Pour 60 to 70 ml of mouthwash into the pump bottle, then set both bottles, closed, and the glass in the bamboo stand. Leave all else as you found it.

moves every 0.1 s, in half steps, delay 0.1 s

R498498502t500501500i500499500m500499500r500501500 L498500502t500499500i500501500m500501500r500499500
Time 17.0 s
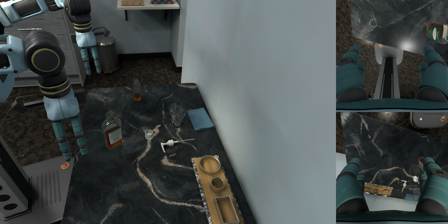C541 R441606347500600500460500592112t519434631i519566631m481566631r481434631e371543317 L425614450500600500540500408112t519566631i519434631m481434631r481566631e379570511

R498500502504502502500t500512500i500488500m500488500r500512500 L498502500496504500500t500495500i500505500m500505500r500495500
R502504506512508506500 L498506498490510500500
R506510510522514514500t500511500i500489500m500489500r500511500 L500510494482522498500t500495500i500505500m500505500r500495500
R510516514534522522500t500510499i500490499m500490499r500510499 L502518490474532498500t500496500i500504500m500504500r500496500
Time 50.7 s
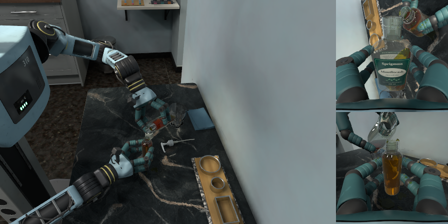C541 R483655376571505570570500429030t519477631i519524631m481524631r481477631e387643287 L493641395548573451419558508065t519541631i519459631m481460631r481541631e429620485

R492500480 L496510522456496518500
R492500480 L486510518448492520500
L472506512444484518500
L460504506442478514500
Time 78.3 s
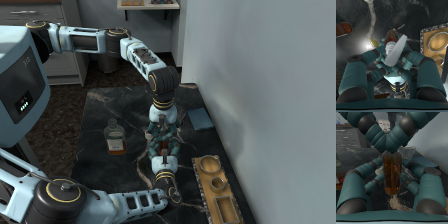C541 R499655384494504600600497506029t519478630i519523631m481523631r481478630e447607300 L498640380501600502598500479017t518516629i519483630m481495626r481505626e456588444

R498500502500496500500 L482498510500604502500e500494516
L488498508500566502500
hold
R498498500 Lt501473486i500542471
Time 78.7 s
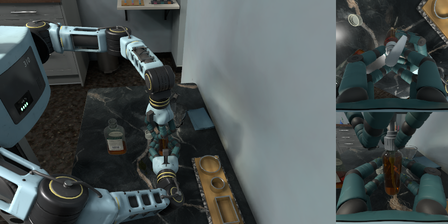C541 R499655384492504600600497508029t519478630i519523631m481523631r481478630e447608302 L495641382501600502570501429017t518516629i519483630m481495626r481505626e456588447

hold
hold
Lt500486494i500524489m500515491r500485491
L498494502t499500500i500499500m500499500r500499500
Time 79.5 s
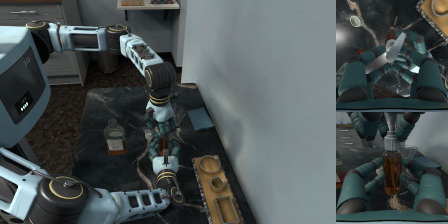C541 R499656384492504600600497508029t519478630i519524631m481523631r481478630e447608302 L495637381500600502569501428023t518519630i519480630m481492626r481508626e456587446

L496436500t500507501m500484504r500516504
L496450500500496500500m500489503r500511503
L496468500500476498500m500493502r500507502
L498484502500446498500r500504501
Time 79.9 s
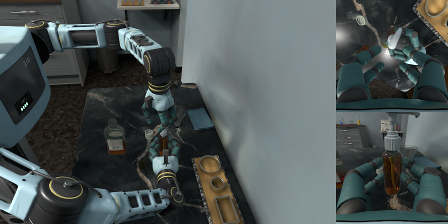C541 R499656384492504600600497508029t519478630i519524631m481523631r481478630e447608302 L495626381501600502571501429039t518528631i519472631m481475630r481524630e456582446

L498494502498412498500
L496498504498384498500r500502500e500500502
L496500504498370498500m500499500
L496500504498364496500t500501500
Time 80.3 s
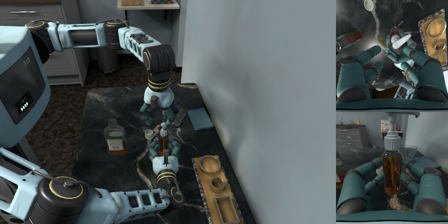C541 R499655384492504600600497508029t519478630i519524631m481523631r481478630e447608302 L495625381501600502597499478039t518528631i519472631m481473631r481527631e456582446

L496500504496362496500e500500506
L496498504496362496500
L496498504496362498500
L496498504498364498500
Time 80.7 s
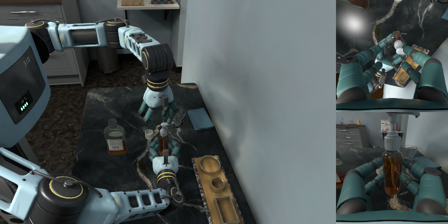C541 R499656384492504600600497508029t519478630i519524631m481523631r481478630e447608302 L495625382502600501581498559040t518528631i519472631m481472631r481528631e456582448

L496500504498364498500e500498500
L496500504498364498500
L496498504496362496500
L496498504496362496500
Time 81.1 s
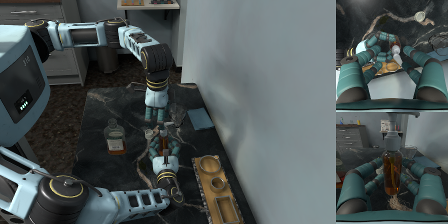C541 R499655384492504600600497508029t519478630i519524631m481523631r481478630e447607302 L494625382503600502510498599040t518528631i519472631m481472631r481528631e456581448

L496498504496362496500e500500500
L496500504498362496500
L496498504498362496500
L496498502496364496500
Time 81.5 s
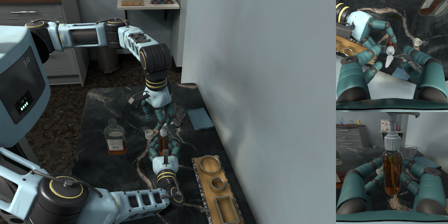C541 R499656384492504600600497508029t519478630i519524631m481523631r481478630e447608302 L494625383504600503431500573040t518528631i519472631m481472631r481528631e456582448

L496498504496364496500e500500500
L496500504496362498500
L498500504496362498500
L498500504498362496500
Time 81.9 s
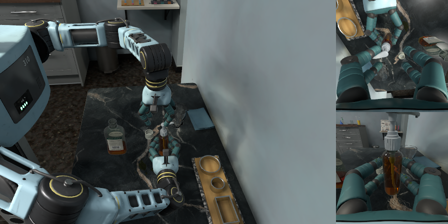C541 R499655384492504600600497508029t519478630i519524631m481523631r481478630e447607302 L494625383503600503400503496040t518528631i519472631m481472631r481528631e456582448

L496498504498364496500e500500498
L496498504498364496500
L496498504496362496500
L496498504498364496500
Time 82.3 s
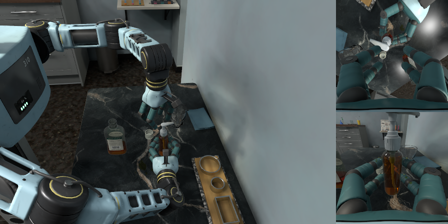C541 R499656384492504600600497508029t519478630i519524631m481523631r481478630e447608302 L494625384502600504437504423040t518528631i519472631m481472631r481528631e456583448

L496498504498378496500e500502500
L496500502498400498500
L498500502498438498500
L498498502500470500500
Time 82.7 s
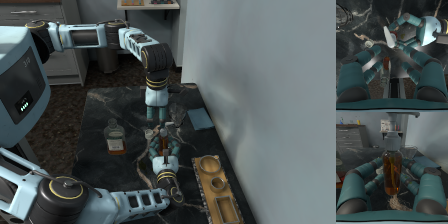C541 R499656384492504600600497508029t519478630i519524631m481523631r481478630e447608302 L493625384501600503503503400040t518528631i519472631m481472631r481528631e456583449

hold
hold
hold
L498510500t500497500i500503500m500503500r500497500
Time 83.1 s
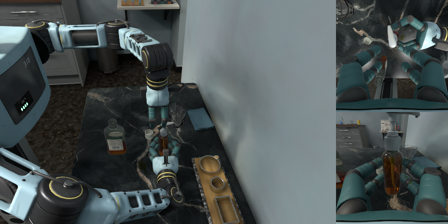C541 R499655384492504600600497508029t519478630i519524631m481523631r481478630e447608302 L493625384500600503510503401040t518528631i519472631m481472631r481528631e456583448

L498522500500500498500t500493499i500511498m500512498r500488498
L500538502t500497500i500503500m500503500r500497500
L500550502t500490498i500516496m500516496r500484496
L500556502t500501501i500497501m500496501r500503501
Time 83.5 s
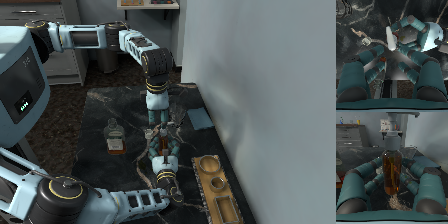C541 R499655384492504600600497508029t519478630i519524631m481523631r481478630e447608302 L494630384501600504510503401029t518524630i519478630m481479630r481522630e456585449

L498554502r500504501e498522504
L498542502e498516504
L498530502e498508504
L498516502e500504500
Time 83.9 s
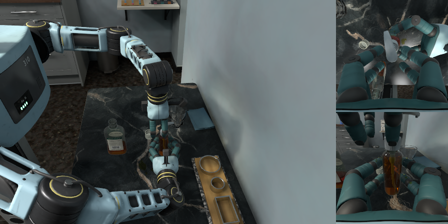C541 R499655384492504600600497508029t519478630i519524631m481523631r481478630e447607302 L494639384501600504510503401032t518524631i519476631m481476631r481524631e456589449

Le500504498
hold
hold
hold
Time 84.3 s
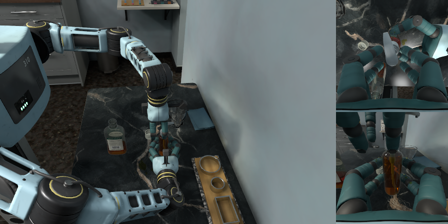C541 R499655384492504600600497508029t519478630i519524631m481523631r481478630e447608302 L494640385501600504510503401033t518524631i519476631m481475631r481525631e456590449

Lt500495500i500506500m500506500r500494500
L498500500498500498500i500510500m500511500r500490500
Lt500494500i500510500r500490500
Lt500494500i500505500m500505500r500495500
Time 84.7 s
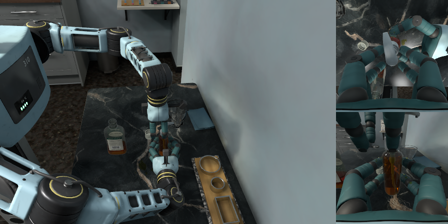C541 R499656384492504600600497508029t519478630i519524631m481523631r481478630e447608302 L494640384502600503510503401023t518520631i519481631m481481631r481519631e456590450

L498498502t500499500i500501500r500499500
Rt500529486m500456472 Lt500488495i500518492m500516493r500484493
Lt500478488i500535480m500532481r500469481
L498498502500504500500t500470483i500543470m500539471r500461472
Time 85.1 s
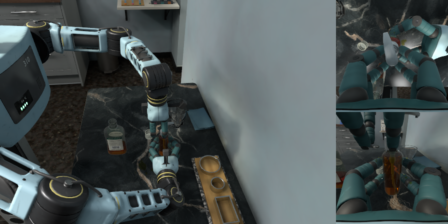C541 R499655384492504600600497508029t519478630i519524631m481523631r481478630e447608302 L494640385502600503510502401019t518518631i519483631m481491629r481509629e456590450

L498498504500526502500m500530477r500471477
L498498510500552502500t501474487i500541473m500527480r500473481
L500498514500586502500t501479491i500535480m500522487r500479487
L504498518500610504500t500476489i500539476m500525483r500475484e498496512
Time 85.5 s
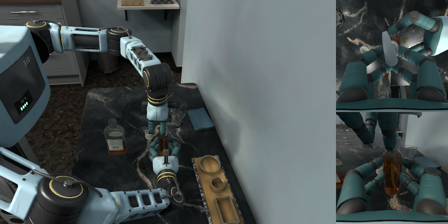C541 R499655384492504600600497508029t519478630i519524631m481523631r481478630e447607302 L494641385501600503490503401017t518516630i519483631m481495627r481505626e456590450

L508498520500624504500t500473486i500542472m500528479r500472480e500492508
L512498518502630504500t500472484i500543469m500530476r500470477e498490508
L514498514502632504500e500490500
L516498512500632504500i500542470m500530477
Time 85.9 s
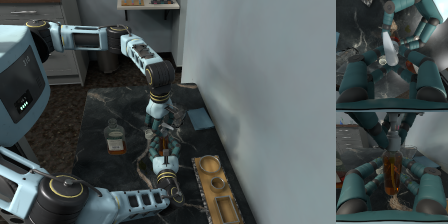C541 R499655384492504600600497508029t519478630i519524631m481523631r481478631e447607302 L496641389501600503424502435017t519517630i519484631m481495627r481505627e455589453

L518496506500632504500t500472485
L518496504500632504500
L518498498502632504500
L518498494502632504500e504492474
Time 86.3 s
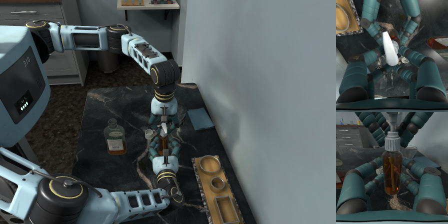C541 R499655384492504600600497508029t519478630i519524631m481523631r481478631e447608302 L499641390501600503401500510017t519517630i519484631m481495627r481505627e455588452

R498498500500500500500 L516498490500632506500e504494470
L514498488500632506500e502494472
L510498484500632504500e502498472
L506500482502632504500e500494472
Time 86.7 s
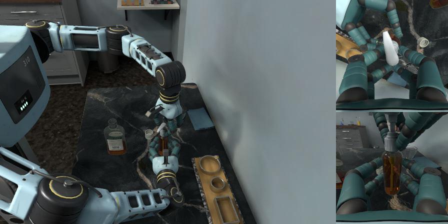C541 R499655384492503600600498508029t519478630i519523631m481523631r481478631e447608302 L503641388500600503439497579017t519517630i519484631m481495627r481505627e456587448

L502500482502632504500
L498498480502632504500
L492498482502632504500
L488500482502632504500
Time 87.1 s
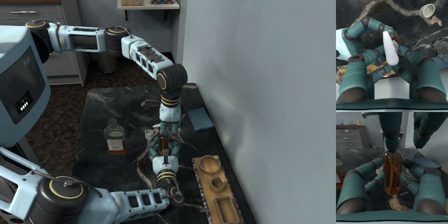C541 R499655384492503600600497508029t519478630i519523631m481523631r481478630e447608302 L504641384500600503516497599017t519517630i519484631m481495627r481505627e456587443

L486500486502632504500e500498488
L484500488502628504500e500494492
L484498492502602502500
L486498496502572502500i501543469
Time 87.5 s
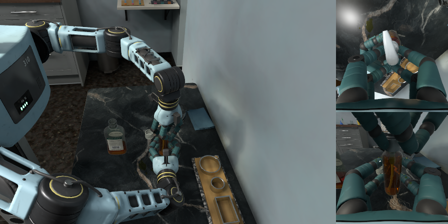C541 R499655384492504600600497508029t519478630i519523631m481523631r481478630e447608302 L502641381501600503582497558017t519517630i519484631m481495627r481505627e456587442

L490498500502552500500
L492498500502544500500
L492498502502542500500
L490498502500542500500
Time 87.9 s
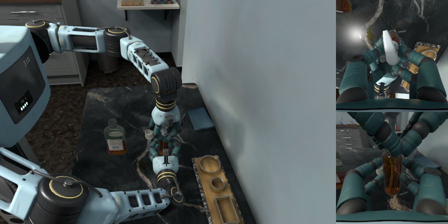C541 R499655384492504600600497508029t519478630i519524631m481523631r481478630e447607302 L500641380501600504596498527017t519517630i519484631m481495627r481505627e456587442

L490498502500542502500
L492498502500542502500
L492498502502542500500
L492498502502542500500
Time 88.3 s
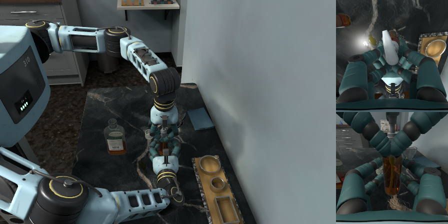C541 R499655384492504600600497508029t519478630i519524631m481523631r481478630e447607302 L499641380501600503600499501017t519517630i519484631m481495627r481505627e456587443

L490498504502542500500
L490498504500542500500e500492508
L490498504500542500500
L492498504500542502500
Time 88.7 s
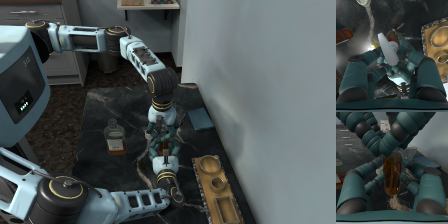C541 R499655384492504600600497508029t519478630i519523631m481523630r481478631e447607302 L498641380502600504597499475016t519517630i519484631m481495627r481505627e456587444

L492498504500542502500
L492498504500542502500
L492498506500542500500i501543468
L492498506500544500500i501543468
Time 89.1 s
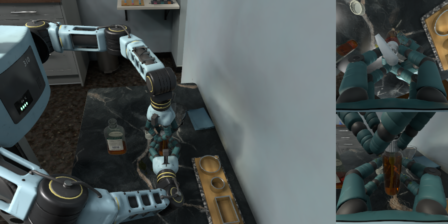C541 R499655384493504600600498507029t519478630i519523630m481523630r481478631e447607302 L496641381501600503588500452016t520517630i519484631m481495627r481505627e456586445

L492498506500544500500i501543468
L492498506502542500500t498472486i502542469
L494498504502530500500i502543469
Li502543469
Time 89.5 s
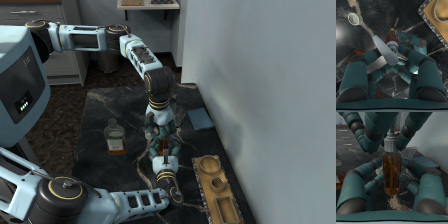C541 R499655384493504600600498507029t519478630i519523630m481522630r481477631e447607302 L495641381502600503573501432016t521517630i519484631m481495627r481505627e456586446

Rt500530486m500458474r500544473 L498498502i502543468
Li502542468
Li502542468
Lt498478490i502535479m500524484r500477484
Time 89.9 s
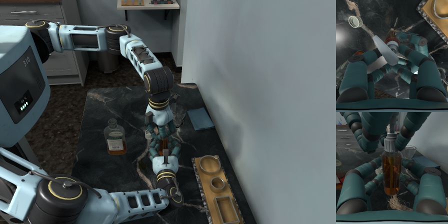C541 R499655384494504600600498506029t519477631i519523630m481522630r481477631e447607302 L495641382502600504571501429016t521517630i519484631m481495627r481505627e456586446

Lt499492497i501513495m500509495r500491495
L498496502t500501500i500499500m500499500r500501500
L498494502t500503500i500497500m500497500r500503500
L498492502t500505500i500495500m500495500r500505500
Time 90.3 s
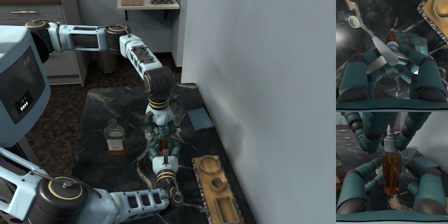C541 R499655384493504600600498507029t519477631i519523630m481522630r481477631e447607302 L495641382502600504571501429020t521519630i519482631m481493628r481506627e456586446

L498484500t499518501i500483500m500478503r500522503
R498498502 L498470500t498529500i500472499m500465503r500535504
L498446500t498536500i500464499m500456503r500544503
L496428502498496500500t499529500i500465499m500458501r500542501
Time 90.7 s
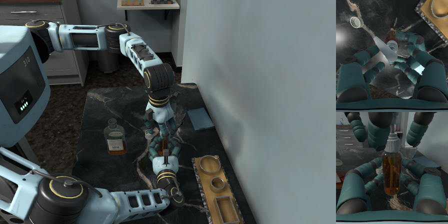C541 R499655384492504600600498508029t519477631i519523630m481522630r481477631e447608302 L496638382502600504570501429060t519540631i519464631m481471631r481529631e456585446

R492498500500506500500 L490430508494470500500t500519500i500475500m500470500r500530500e498470512
R488498498500512500500 L482446516488440500500t500510500e496474532
R480498494500524500500 L474470524484410498500i500495500
R474500492500532500500 L470488528480392498500
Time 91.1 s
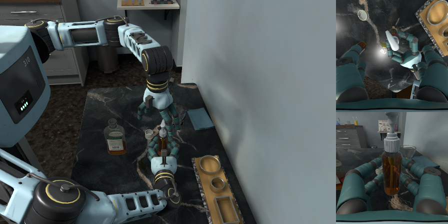C541 R498656384497504600600498503029t519477631i519523630m481522630r481477631e447607300 L494626383502600499584498446112t519565631i519434631m481435632r481564632e456580449

R466500490500544500500 L470500532476382500500
R460500486500552500500 L472504534474378502500
R456500478500556500500e416534416 L476504536472378502500
R460500468500558500500e402550428 L478504538472378502500
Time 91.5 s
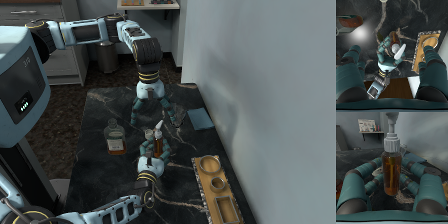C541 R493656382525503597597498475029t519477631i519523630m481522630r481477631e438608285 L489626388508599488598494516112t519566631i519434631m481434631r481566632e453582462

R476498460498560500500e394564446 L482506540468380504500
R500496452498560500500i501457474m501458475r501544472 L486508544466382504500
R538490444498560500500 L492510546462382504500
R576486438500558500500e442554504 L494512548460384504500e456518568
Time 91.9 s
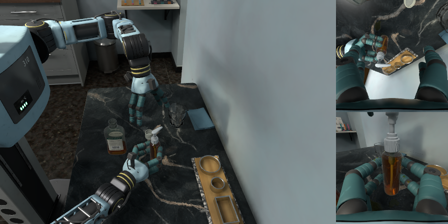C541 R492655374558505581582497442029t519477631i519523630m481522630r481477631e420619275 L487627395520596479561505579112t519566631i519434631m481434631r481566632e448585476

R608482438500552500500e464568538 L498516550456384506500e450518566
R630480442500546500500e500554548 L500518554452386506500
R640480446502540500500e532534552 L502522556448388506500
R642478450502534500500e560506550 L502522556446390506500
